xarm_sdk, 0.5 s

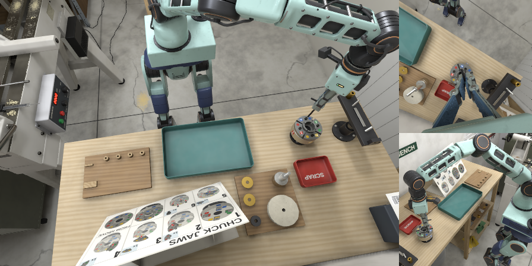R 427 448 188, 1 -1 -100, -71 70 -1, 4. Base. Camera 740 10 809, -41 5 -91, 16 99 -2
arm.set_servo_cartesian([426.8, 447.6, 188.2, -179.4, 0.1, -134.7])
arm.set_gripper_position(22)
base.move(0.0, 0.0, 0.0)

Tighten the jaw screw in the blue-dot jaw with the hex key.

arm.set_servo_cartesian([425.8, 448.0, 179.8, -179.4, 0.1, -134.7])
arm.set_gripper_position(0)
